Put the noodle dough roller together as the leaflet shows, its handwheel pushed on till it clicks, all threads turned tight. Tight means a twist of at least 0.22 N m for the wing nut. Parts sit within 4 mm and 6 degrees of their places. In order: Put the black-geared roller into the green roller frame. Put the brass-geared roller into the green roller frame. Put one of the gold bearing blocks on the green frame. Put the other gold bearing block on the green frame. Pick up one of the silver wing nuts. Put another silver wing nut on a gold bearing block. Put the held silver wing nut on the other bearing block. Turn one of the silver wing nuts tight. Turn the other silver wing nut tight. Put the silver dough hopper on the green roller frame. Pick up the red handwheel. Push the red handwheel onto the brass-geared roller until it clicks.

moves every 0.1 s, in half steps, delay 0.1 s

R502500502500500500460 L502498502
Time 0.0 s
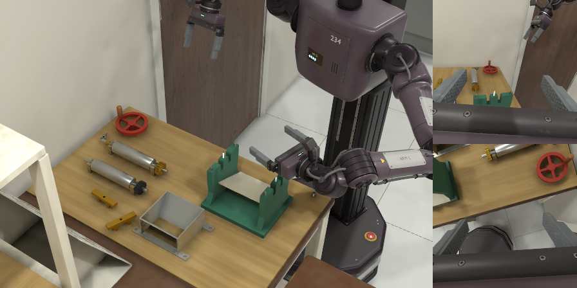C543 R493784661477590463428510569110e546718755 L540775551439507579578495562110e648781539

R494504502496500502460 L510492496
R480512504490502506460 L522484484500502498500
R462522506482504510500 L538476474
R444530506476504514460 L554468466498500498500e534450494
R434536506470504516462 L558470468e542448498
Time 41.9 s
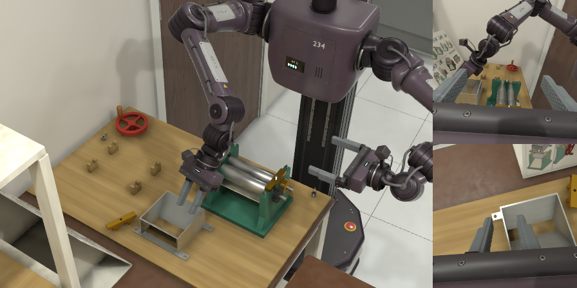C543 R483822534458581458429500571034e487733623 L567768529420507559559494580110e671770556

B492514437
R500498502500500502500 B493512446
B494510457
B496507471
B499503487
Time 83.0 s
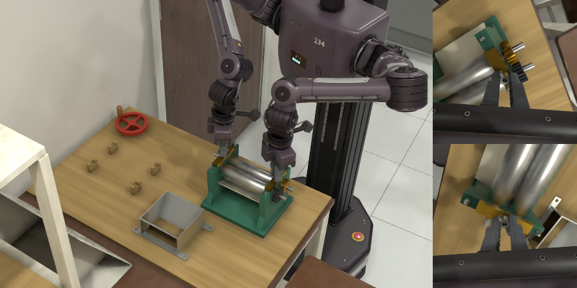C543 R511817581500600500485500401013e503713650 L548817557500600500528500404013e618727541

R500498502500608500500 L502498502498610500500
R500498502500608500500 L502498502498610500500
R500498502500610502500 L502498500500608500500e494482512
R500498500500610502500 L502498500498608500500
R500498500500610500500 L502498500498610500500
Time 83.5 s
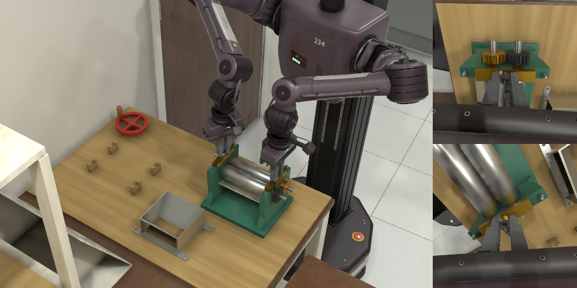C543 R511817581500600501407500463013e496721650 L548817557500600500431500428013e617722544

R500498500498610502500e486522498 L502496500498610500500
R500498500498610502500 L502496500498610500500e496498502
R500498500500610502500e498506498 L502496500498610500500
R500498500500610500500e502500496 L500496500500608500500e496504498
R498498502500608502500e502500498 L500496500500610500500
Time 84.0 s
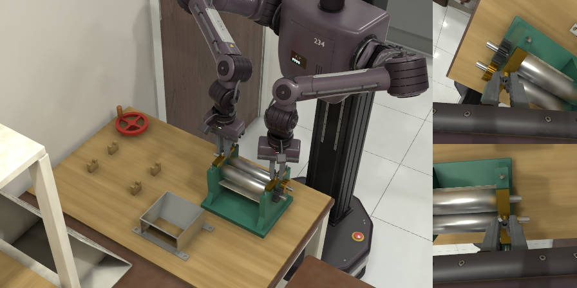C543 R511817581500600500421500562013e493726650 L548817557500600500403500524013e617720546

R498498502500608502500e504496498 L500496500498610500500e496498502
R498498502500610502500e502498496 L500496500498610500500e498506496
R498498502500610502500e502500496 L500496500500608500500
R498498502500610502500e502502496 L500496500500608500500e498500500
R498498502500610502500e504500496 L500496500500610500500
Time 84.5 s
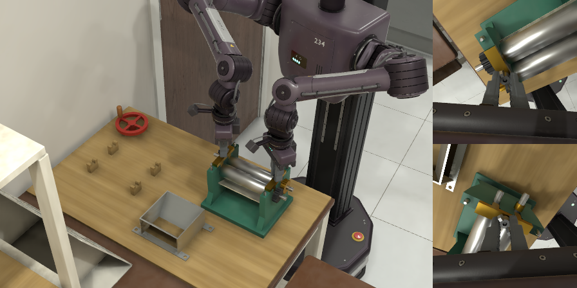C543 R512817581501600500514500599013e492726650 L548818557500600500471500596013e617720545

R498498502500610502500e502502496 L500496502500610500500e496496504
R498498502500608502500e504496496 L500496502500610502500e498506496
R498498504500608502500e502500496 L500496502500610500500
R498498504500610500500e504500496 L500496502500610500500e496498502
R500498504500610500500e502504496 L500496502500610500500e498508496
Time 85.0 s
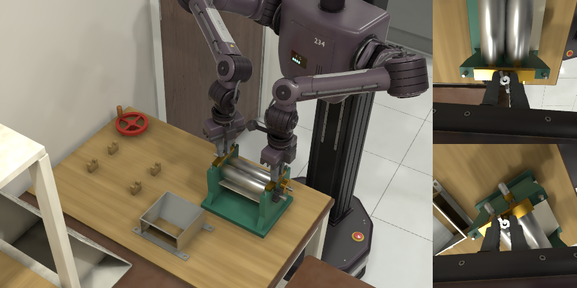C543 R511817581500600500592500538013e492726650 L548818557500600500569500573013e617719546

R500498504500608500500e502500496 L500496502500608500500
R500498504500608500500 L500496502500608500500
R500498504500602500530e494516494 L500496502500602500530
R500498504500564500500 L500496502500564500500
R500498504500522500500 L500496502500522500500
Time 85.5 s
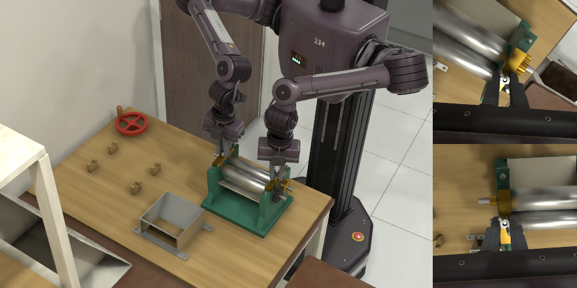C543 R511817581500600500581500441013e491728650 L548818556500600500598500480013e616718547

hold
hold
R502498502 L502498504500500500500
hold
hold
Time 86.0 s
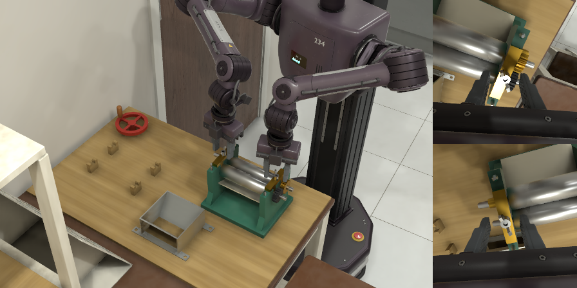C543 R511817581500600500575500433043e491728650 L548817556500600500595500470043e616717547

R500498502500492500500 L502498502500492500500
R500498502500454500500 L502498502500454500500
R502498504500412500500e514482498 L500498504500412500500
R502498504500394500500 L500500502500394500500
R500498502500392500500e518476498 L500498502500392500500
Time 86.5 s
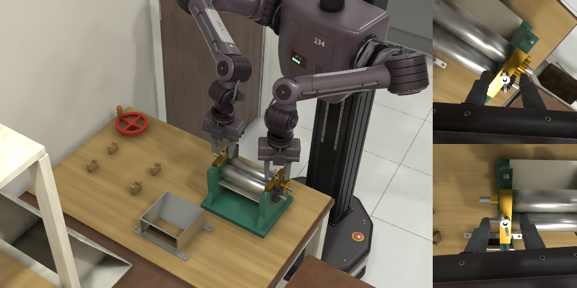C543 R511817581500600500593500463043e493726650 L548817557500600500600500504043e617719546

R500500502500392500500 L500498502500390500500
R502500504500390500500e520474496 L502498502500390500500e498514490
R500498504500390500500 L502500504500392500500
R500498502500392500500 L500500504498390500500
R502498502500392500500e526476496 L500500502498390500500
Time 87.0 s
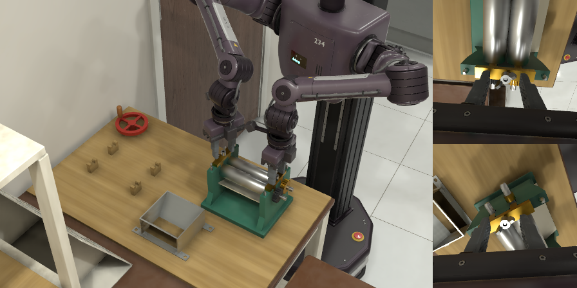C543 R511817581500600500579500562043e498718650 L548817556500600500547500588043e618724543

R500498502500390500500 L500498502500392500500e498514494
R500498502500390500500 L502498502500392500500e498496502
R500498502498392500500e516486498 L502498504500390500500e496494504
R500498504500392500500e506496498 L500498504500390500500
R500498504500390500500e502502496 L500498504500390500500e496498502
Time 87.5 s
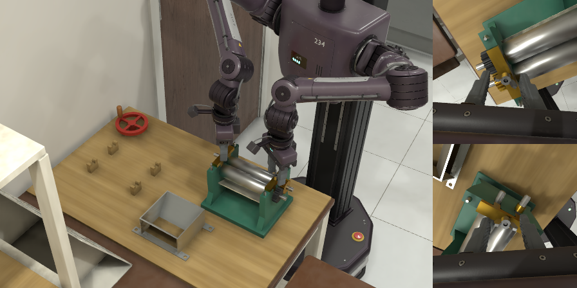C543 R511817581500600500487500599043e504712650 L548817556500600500447500585043e618726542

R500500502500390498500e498504496 L500498502498390500500
R500500502500392498500e496506498 L500498502498392500500
R500498502500392500500e502502496 L500500502500392500500e496502500
R502498502500390500500e502500496 L500498502500390500500e496492504
R502498504500390500500e500502498 L502496504500390500500
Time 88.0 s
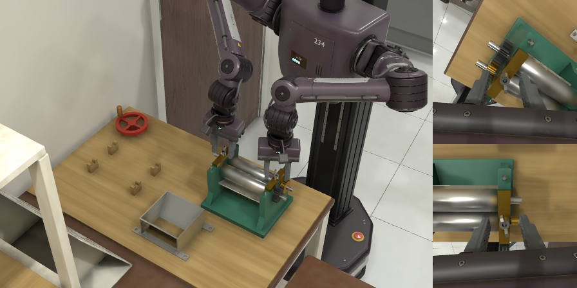C543 R511817581500600501408500538043e504712650 L548817556500600500400500497043e617727542

R500500504500390500500e500502498 L502498504500390500500e498502500
R500498502500392500500e500502498 L500500502500392500500e496496502
R500498502500392500500e496504496 L500498502500392500500
R500500502500392498500e500502496 L500498502500390500500e496506496
R500500502500390498500e504500496 L500500502500390500500e496496502
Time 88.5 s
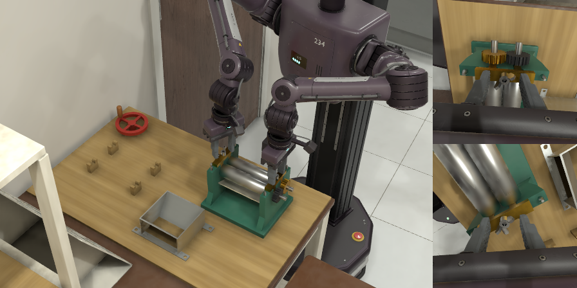C543 R511817581500600500420500440043e504712650 L548817557500600500452500412043e618726542

R502498504500390500500e500502498 L500500502500390500500
R502498504500390500500 L502498504500392500500
R500498502500390500500 L502498504500392500500e498514494
R500498502500398500500 L500498502500398500500
R500498504500438500500 L500498502500436500500
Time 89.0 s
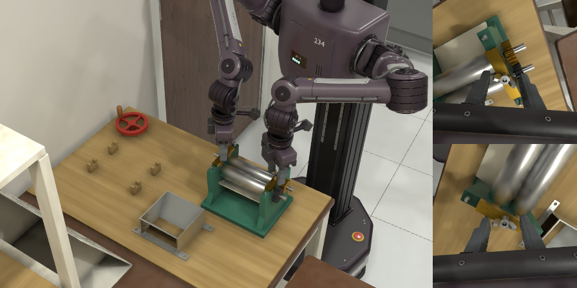C543 R511817581500600500513500401043e507709650 L548817557500600500552500415043e618728541

R500498504500480500500
hold
L500498502500500500500
R500498502500500500460 L502498502500500500460
R500498502500500500460 L502498504500500500460
R500500502498500500460 L500498504500500500460
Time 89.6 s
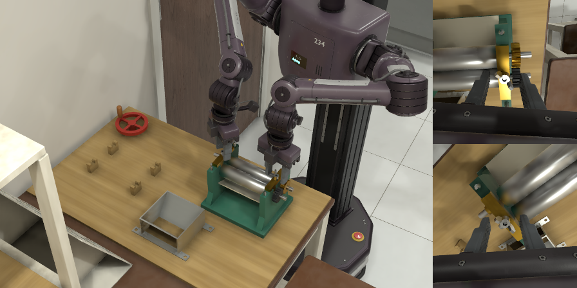C543 R511817581500600501540501408043e510708650 L548817556500600500574500433043e618729540

hold
L500500502498500500467
R500498504500500500467
hold
hold
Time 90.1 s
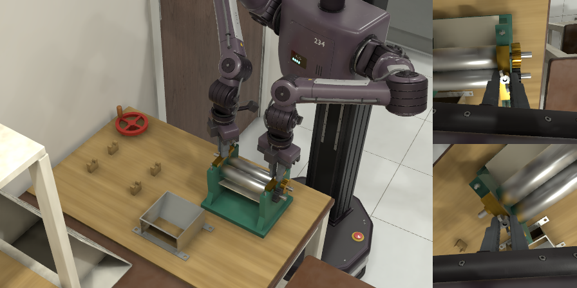C543 R511817581500600500540500408013e509708650 L548817557500600500574500433013e618729540

R500498502500508500500 L502500502500508500500
R502498502500546500500 L502500502500546500500
R502498502500588500500 L502500502500588500500e496486508
R502498502500606500500 L502500502500606500500
R500498502500610500500 L502500502500610500500
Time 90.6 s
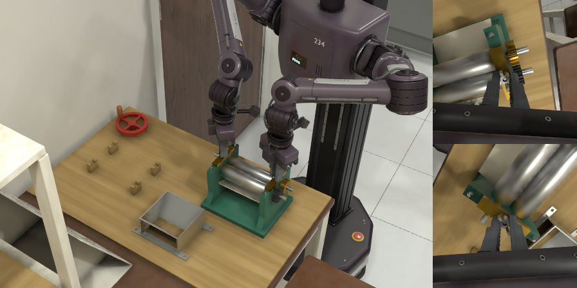C543 R511817581500600500506500400013e507710650 L548817557500600500547500412013e618728541

R500498502500610500500 L502500502498610500500e492484508
R500498502500610500500 L502498502498610500500
R500498502500608500500 L502498502498610500500e492480512
R500498502500608500500 L502498502498610500500
R500498500498610500500 L502498500498610500500
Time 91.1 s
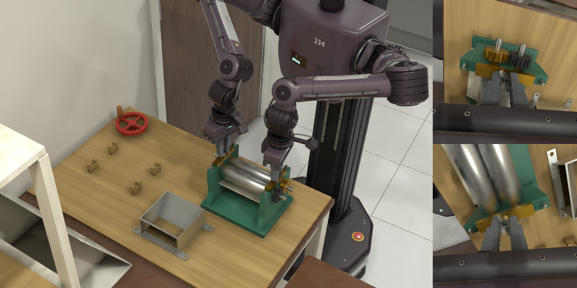C543 R511817581500600501417500444013e499717650 L548817557500600500447500415013e618723543

R500498500498610502500 L502498500498610500500e492480512
R500498500500610502500 L502498500498608500500
R500498500500610500500 L502498500498608500500e494500502
R500498500500610500500e490520498 L502498500498610500500
R500498500500608502500e500504498 L500498500498610500500e494502500
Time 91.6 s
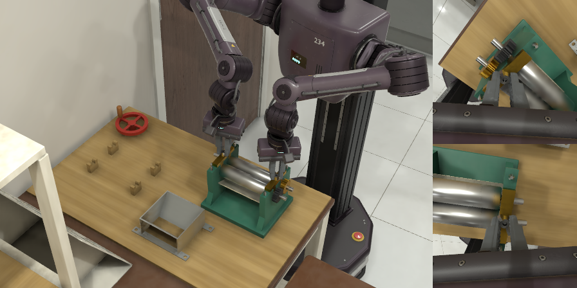C543 R511817581500600501410500544013e493725650 L548817557500600500400500503013e617720545

R498498502500608502500e500502498 L500498500498610500500
R498498502500610502500e502500498 L500498500500610500500e494496502
R498498502500610502500e506496496 L500498500500608500500e498508496
R498498502500608502500e504500496 L500498500498608500500
R498498502500608502500e502500496 L500498500498610500500e496498502
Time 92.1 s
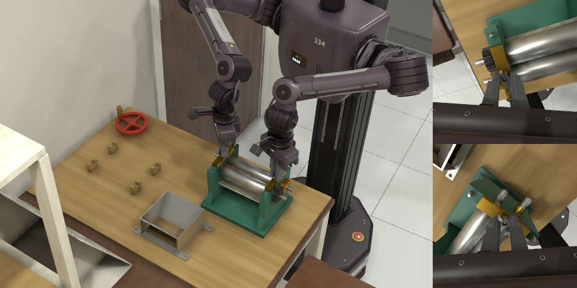C543 R512817581501600500493500600013e493726650 L548817557500600500452500588013e617720545

R498498502500610502500e502502496 L500498500500610500500e498506496
R498496502500610502500e502500496 L500498502500610500500
R498496502500610502500e502500496 L500498502500610500500e496502498
R498496504500610502500e506494496 L500498502500610500500
R500496504500610500500e502500496 L500498502500608500500e496498502
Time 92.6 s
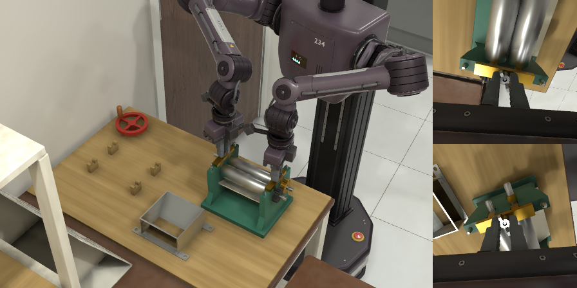C543 R511817581500600500583500556013e492726650 L548817557500600500552500585013e617720545

R500496504500608500500e504500496 L500498502500608500500e498508496
R500496504500608500500e502502496 L500498502500610500500
R500496504500610500500 L500498502500610500500
R500496504500602500530 L500498502500602500530
R500496504500562500500 L500498502500564500500
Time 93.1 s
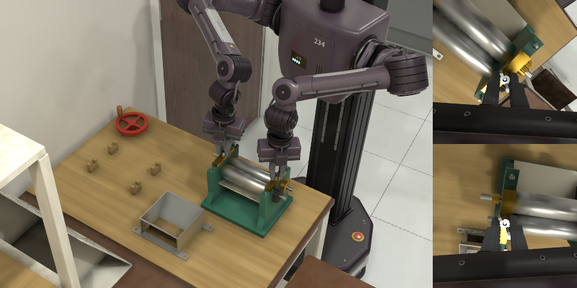C543 R511817581500600500590500457013e492728650 L548817556500600500600500498013e617719546

R500496504500522500500
hold
hold
hold
R502500502
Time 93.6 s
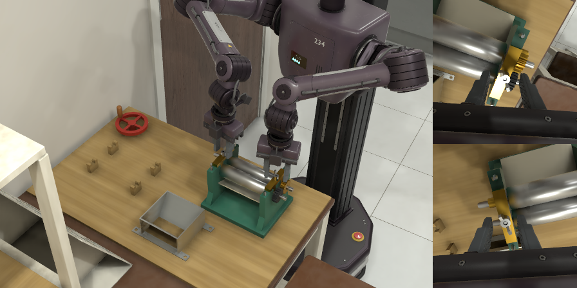C543 R511817581500600500574500433042e490730650 L548817556500600500596500470043e616717547

hold
R502500502500492500500 L502498502500492500500
R502498502500454500500e510486496 L502498504500454500500
R500498502500412500500 L500498504500414500500
R500498502500394500500 L502498502500394500500
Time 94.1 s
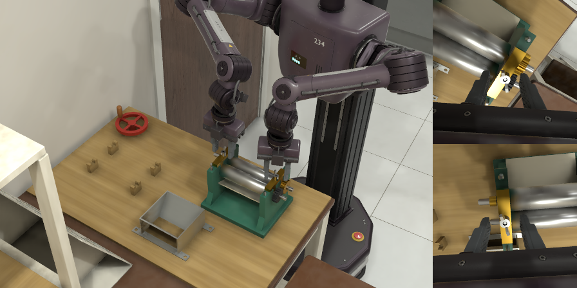C543 R511817581500600500588500453043e491728650 L548817557500600500600500494043e617718547

R500500504500392500500e516476498 L502498502498390500500
R500500504500390500500 L500500502498392500500
R502498504500390500500 L500498502500392502500
R502498502500392500500e522474496 L500498502500390502500
R500498502500392500500 L502500502500390500500
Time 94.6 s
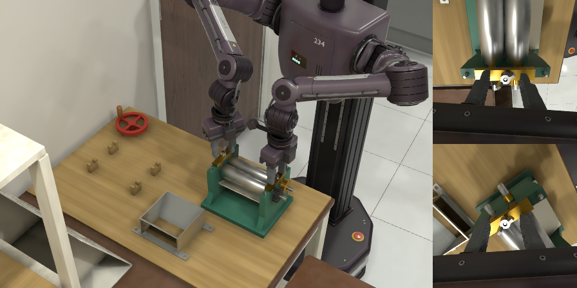C543 R511817581500600500585500553043e495722650 L548817556500600500555500583043e618724543

R500498502500390500500 L502498502500392500500e496514494
R500498502500390500500 L500498504500392500500e496506498
R500498504500392500500 L500498504500390500500e494494504
R502498504500392500500 L500498504500390500500
R500498502498392500500 L500498502500392500500e496504498
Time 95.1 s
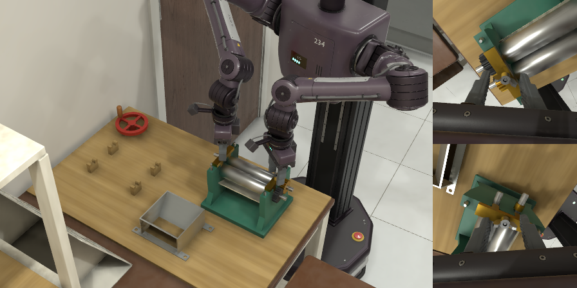C543 R511817581500600501497499600043e502714650 L548817556500600500456500590043e618726542

R500498502500390498500e510494498 L502500502500392500500e494494504
R500498502500390500500e500504496 L500498502500390500500
R500500504500392500500e496506496 L500498504500390500500
R500500504500392500500e496506496 L500500502500390500500e494498502
R500500502500392500500e500504498 L500500502500392500500
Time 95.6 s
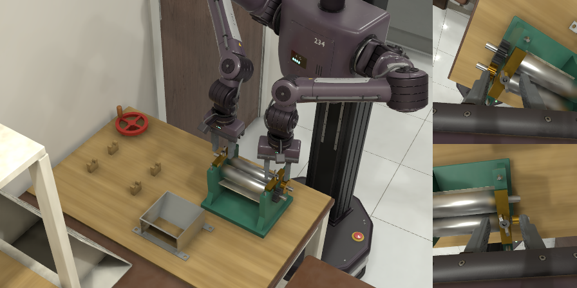C543 R511817581500600501412500548043e504712650 L548817556500600500400500507043e618727541

R502498502500390500500e502502498 L500498504500392500500e494504498
R502498502500390500500e502500496 L502498504500390500500e494494504
R500498502500390498500e502500496 L502498502500390500500
R500498504500392498500e500502498 L500498502500392500500
R500498504500390500500e498506498 L500498502500390500500e494502500
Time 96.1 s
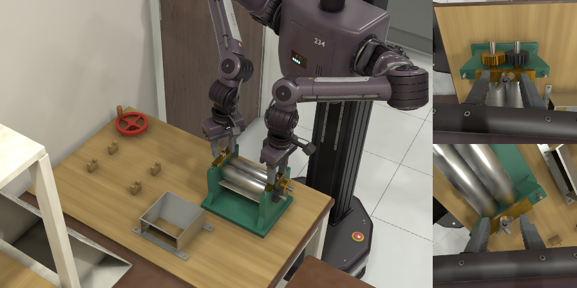C543 R511817581500600500415500448043e505711650 L548817557499600500444500417043e618726542

R500500502500390500500e496506496 L500498502500390500500e494492504
R500500502500392500500e502502494 L500498504500390500500
R500498502500392500500e504500496 L502498504500390500500
R502498504500390500500 L502500502500392500500e496510496
R500498504500398500500 L500500502500400500500e494494504
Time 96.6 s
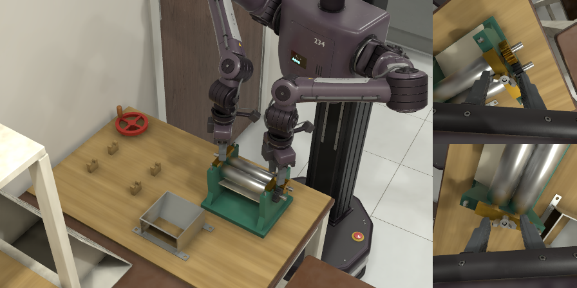C543 R511817581500600500502500400043e505711650 L548817556500600500543500410043e618727541

R500498502500436500500 L500498502500436500500
L500496504
hold
hold
R500500504500500500460 L500500502500500500460
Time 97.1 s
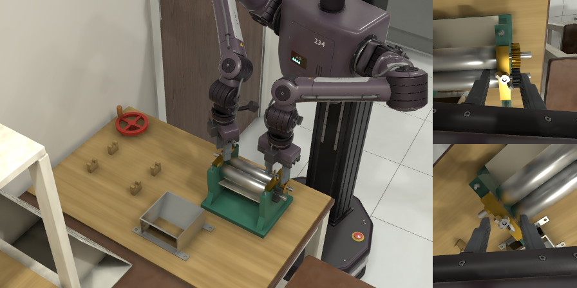C543 R511817581500600500539500408043e508709650 L548817556500600500574500433043e618727542

R500498504500500500460 L500498502500500500460
R500498504500500500460 L500498502500500500460
hold
R502500502500500500464 L502498504500500500460
R500500504 L502498504
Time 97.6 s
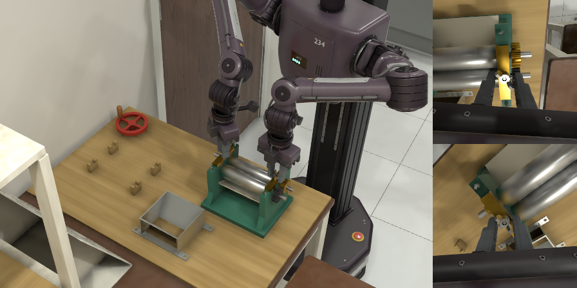C543 R511817581500600500540500408015e508709650 L548817556500600500574500433019e618727542

hold
hold
R500498502500508500500 L502498502500508500500
R500498502498542500500 L502498502500544500500e496492504
R500498502498580500500 L502498502498580500500
R500498502500598500500 L502498502498598500500e494482510
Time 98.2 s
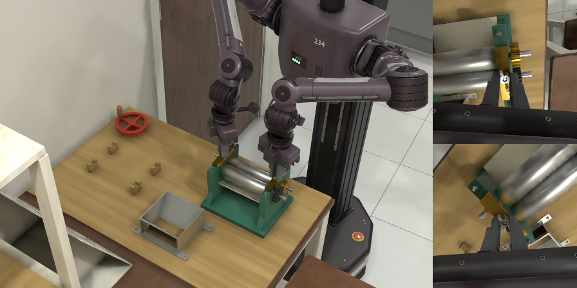C543 R511817581500600500527500404013e507710650 L548817557500600500564500423013e618726542

R500498502500600500500 L502498502500602500500
R500498502498600500500 L502498502498602500500
R500498502498600500500 L502498502498602500500e490482512
R500498502500600500500 L502498502498600498500
R500498502500600500500 L502498502498600500500
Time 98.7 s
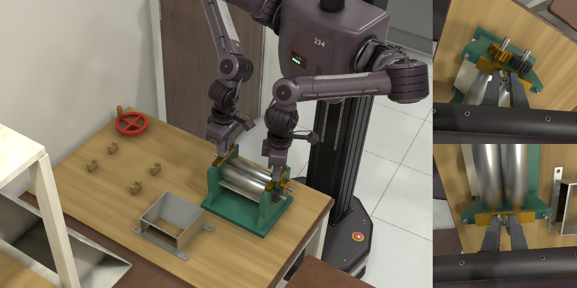C543 R511817581500600500437500422013e500716650 L548817557499600500474500403013e618722544

R500498502500600502500 L502498502500602500500
R500498502500600502500 L502498502500602500500e494500502
R500498502498600500500 L502498500498600500500
R500498502498600502500 L502498500498600500500e494500500
R500498502500600502500 L502498500498600500500e494504498
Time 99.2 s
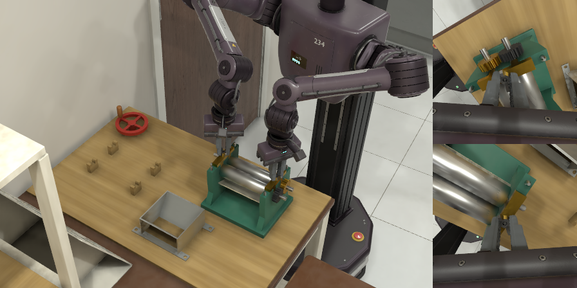C543 R511817581500600500400500506013e494724651 L548817557500600500406500466013e617720546

R500498502500600500500e498508496 L500498500498602500500
R500498502500600500500e502502496 L500498502498602500500e494504498
R500498502500600502500e506498494 L500498502498596500500
R500498502500600502500e502502496 L500498502500562500500
R500498502500594500500e504496498
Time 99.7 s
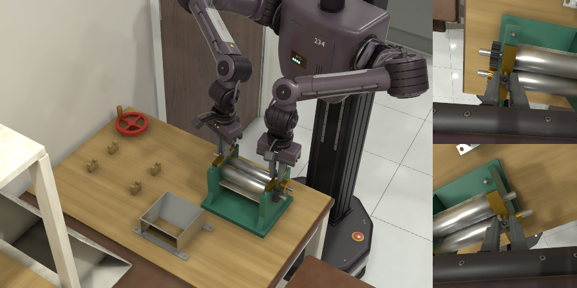C543 R511817581500600500447500585013e493726650 L548817557500600500417500555013e617720545

R500498502500560500500
R500498502500524500500
hold
hold
R500498502500504500523 L500498502500504500523
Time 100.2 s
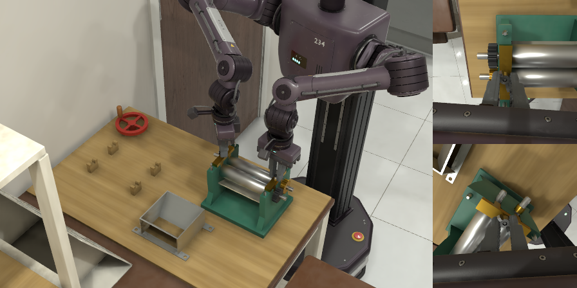C543 R511817581500600500488500599013e493725650 L548817557500600500422500562013e617719546

hold
hold
hold
L502498502
hold
hold
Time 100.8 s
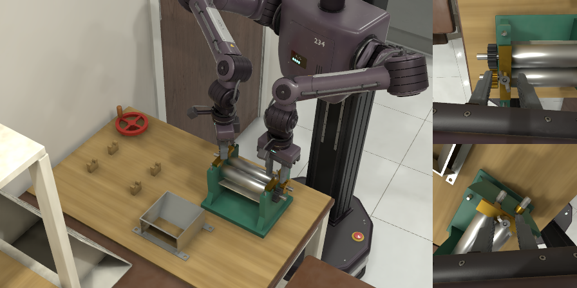C543 R511817581500600500489500599036e493725650 L548817556500600500423500563036e617719546

hold
R500496504 L500496502
R500478504 L500480502
R498458506500498500510 L498462502
R484452520496490500500e498472532 L484446494498498504500
R466458538492480500500 L464440484498496510488
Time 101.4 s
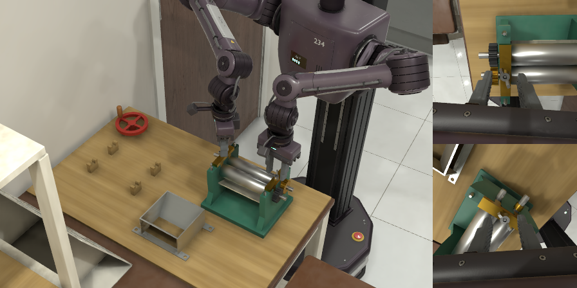C543 R511813581500600500489500599036e493723652 L548813556500600500423500564036e618718547

R450486554490472498500 L436458472498496514500
R440514562488468498500 L414484462496494518500
R436530564486466498500 L404504458490490518500
R438530564486464498500 L404510460482486518500
R440528564488464498500e474522586 L408516468478484514500
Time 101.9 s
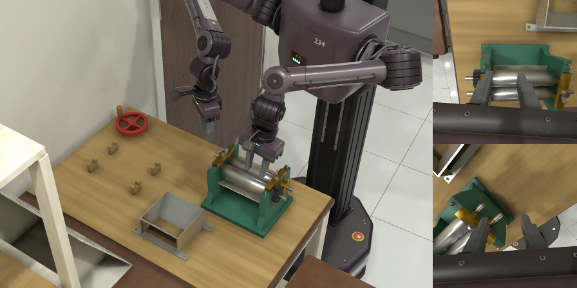C543 R497811595503599490464510593046e484722674 L529805547487599496420492559028e612717548

R440530562488466498500 L412526474474482512500
R436534558488464500500e480540572 L418542478476488510500
R432536554490464502500e478558564 L424558480480494506500
R428540546492464502500e482558550 L432570482486498502500
R426542544494464504500e488552536 L438576486490504500500
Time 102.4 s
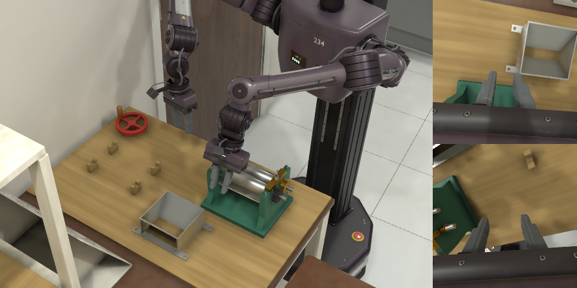C543 R479820611509598481435520573046e478733697 L505815540480594474414495551024e590723554

R428540542496464506500e492540524 L448576486492506500500
R432536542498462508500e494534514 L456572488494508500500e446568516
R438528546500462508500 L468558492496508500500e458562512
R444522552502464508500 L480542496496504500500
R450516554504464510500 L492520498
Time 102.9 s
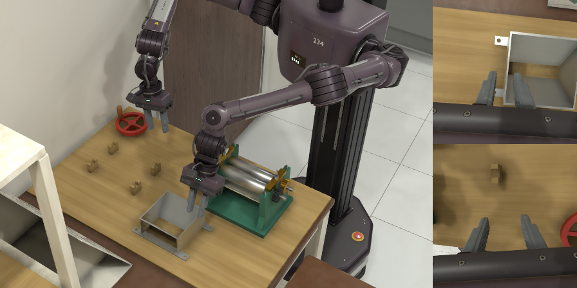C543 R459831623511598481413519546046e476743705 L490834537480593470417500555024e574739559

R454512558506464510500e498514500
R456508558508464510500
R458508560508464510500
R460504558508464510500 L502500500
R462502560508466510500
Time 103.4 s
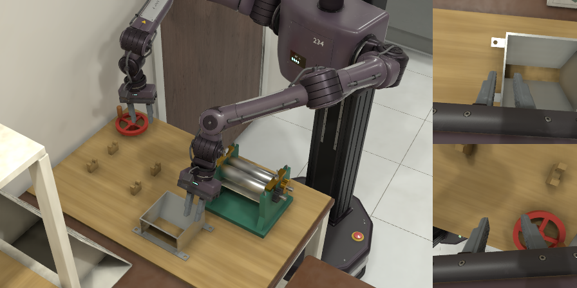C543 R445835639508599490401509514046e476744708 L489837536479593469417500556024e572741560

R464500560510466510500 L504498500500502500500
R468500556510468510500 L504498500
R476500544506474508500
R482498532504482506500
R492498516
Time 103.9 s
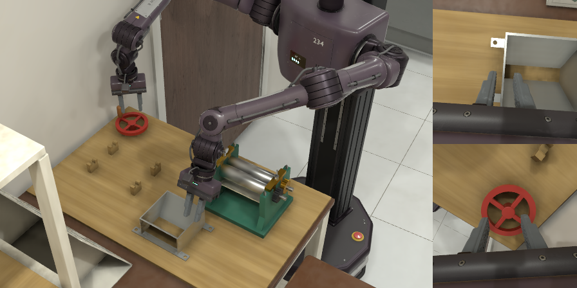C543 R436836654501600498401501484046e478744712 L489837536479593469417500556024e572741560

R500498506502498500500
hold
hold
R504498500
hold
R506498498 L504498500
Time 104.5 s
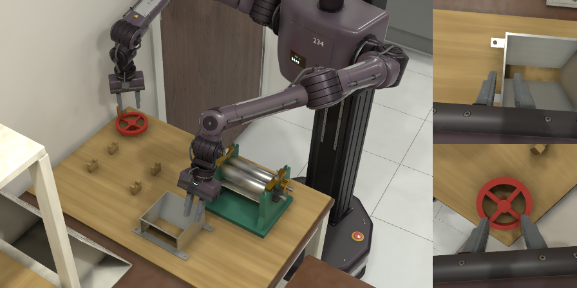C543 R434836656500600500402500480046e478744712 L489837536479593469417500556024e572741560

R506496498 L506498500
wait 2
R504498500
hold
R504510500 L502504498
R502530500 L500514494
